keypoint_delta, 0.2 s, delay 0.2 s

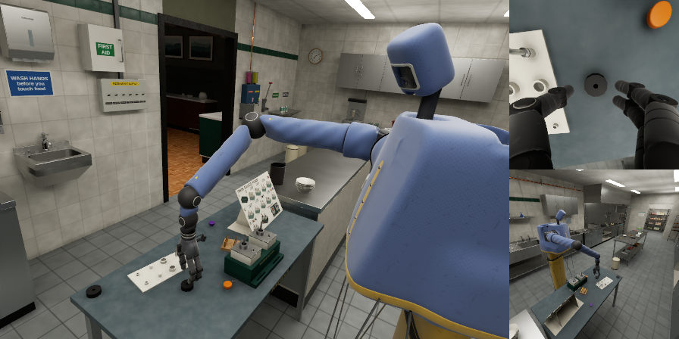R -219 844 984, 0 100 0, 64 0 -77, 70, tips 0 -47 176, 15 45 178, -15 45 178. Base. Camera 921, 3 34 94, 100 -8 0

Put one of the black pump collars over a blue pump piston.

R496508493493499500507499501t500500500i500500500m500500500 B500500500
